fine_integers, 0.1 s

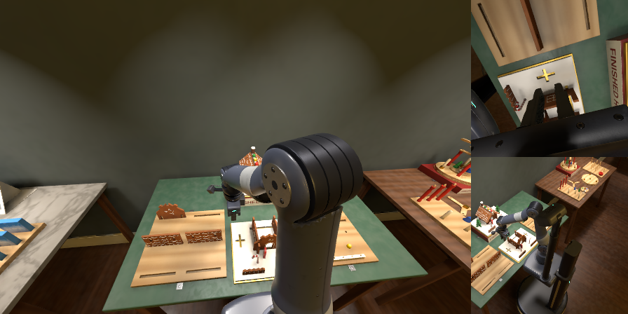R 417 112 200, 0 -1 -100, 100 -2 0, 20. Base. Camera 28 145 782, 81 -9 -59, -11 -99 0
41743,11164,20014,22418,21963,-94,1967,0,0,0

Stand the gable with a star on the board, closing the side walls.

44186,16610,19660,22446,21993,7,1967,-4,3,2
